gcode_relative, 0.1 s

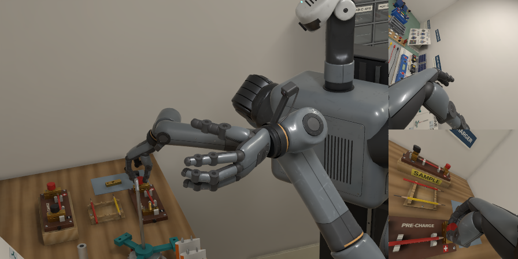R 44 -692 844, 1 0 -100, 42 -91 0, 14, tips 16 32 123, 25 61 124, 6 63 124, -14 42 56. L 527 -11 1339, 59 -79 17, -80 -55 23, 96, tips 17 13 122, 29 -106 123, 6 -107 125, -18 -107 121. Base. Camera 1267 659 1819, -68 -61 -41, -65 76 -6

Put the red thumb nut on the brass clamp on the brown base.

T1 G91 G1 X0.5 Y-0.9 Z0.1 A0.2 B-0.2 C-11.9 S0.0
